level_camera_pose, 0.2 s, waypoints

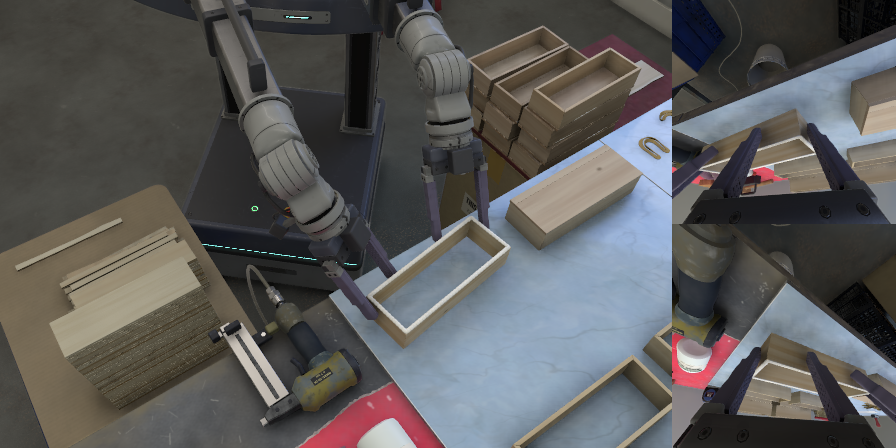R 64 809 494, 51 82 -25, 41 2 91, 66. L 195 809 608, 16 82 -55, 96 -2 27, 67. Camera 1113, 0 80 61, 100 0 0
R516702373551582475541502591066 L549702402516582445596498527067

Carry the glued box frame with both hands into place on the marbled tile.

R526702372553582476541500591063 L555702397514582444597500524063
